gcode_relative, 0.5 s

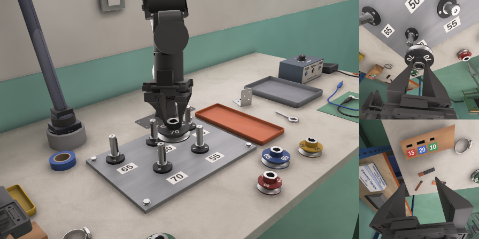R 398 -295 121, 0 0 -100, -3 100 0, 75. L 324 116 138, 16 -17 -97, 75 66 1, 29. Camera 824 -286 454, -69 58 -44, 66 75 -4

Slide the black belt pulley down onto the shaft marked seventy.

T2 G91 G1 X-25.5 Y-5.2 Z-7.8 A-0.3 B-0.2 C-10.9 S18.7
